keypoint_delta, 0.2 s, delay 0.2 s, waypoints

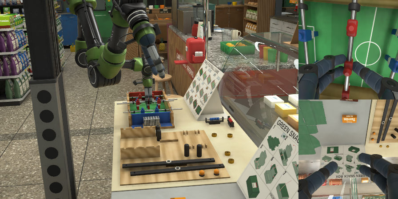R 21 254 1064, 34 94 5, -15 0 99, 36, tips 0 -27 145, 12 26 147, -12 26 147. L -30 664 2033, 0 100 -8, -8 8 99, 8, tips 0 14 145, 12 -12 146, -12 -12 147. Base. Camera 1559, -1 31 95, 100 4 0

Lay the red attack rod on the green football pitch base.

R500500501499500503501500494t500500500i500500501m500500501 L499507503503499488501500505t500486494i500511496m500513494 B500500500
